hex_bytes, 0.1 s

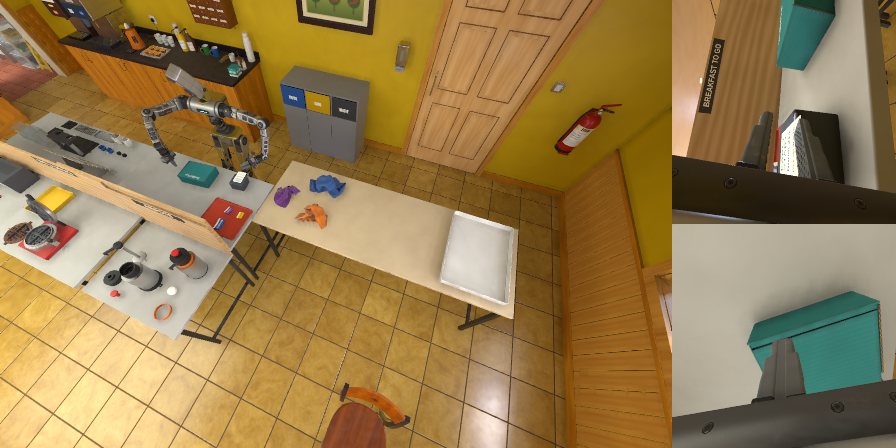R -1384 1578 1527, 4 100 2, 38 -4 92, 0. L -830 1629 1548, -87 12 -47, 13 99 2, 24. Base. Camera 1733, -1 86 51, 100 1 0

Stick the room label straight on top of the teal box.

82581080E826818788FF57AE82F7A283D79575EC7A800800800
